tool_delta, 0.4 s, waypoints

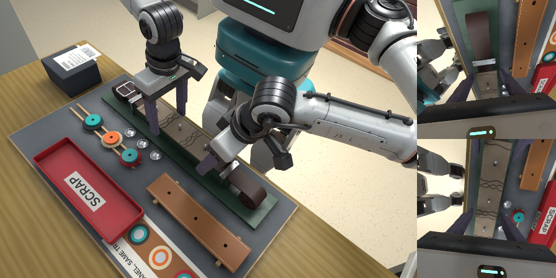R -64 525 455, 0 100 0, -67 0 -74, 78. L 52 529 349, -25 94 23, -67 0 -74, 78. Base. Camera 602, 6 79 60, 100 -7 0

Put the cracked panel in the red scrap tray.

R500501500500500500472 L500500500499500500479 B500500500
